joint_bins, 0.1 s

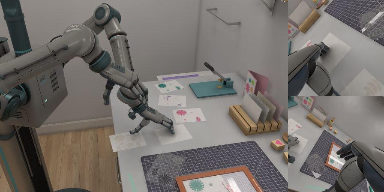R joints 155 59 57 113 81 85 -168, 493 -180 1071, 0 0 -100, 98 22 0, 93, tips 15 -10 122, 21 103 119, 4 105 123, -13 105 119, -28 101 98. L joints 130 8 40 105 73 59 -89, 531 24 781, -11 -1 -99, -95 -30 11, 93, tips 15 37 105, 21 -131 99, 3 -133 103, -12 -132 100, -32 -124 77. Torso joints 679. Camera 699 -842 1508, -19 83 -52, 98 21 -2

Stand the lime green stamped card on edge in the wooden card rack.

128 128 128 128 128 128 128 255 128 128 128 128 128 128 128 128 128 128 128 128 128 128 128 129 128 128 130 127 128 130 255 128 128 128 128 128 128 128 128 128 128 128 128 128 128 128 128
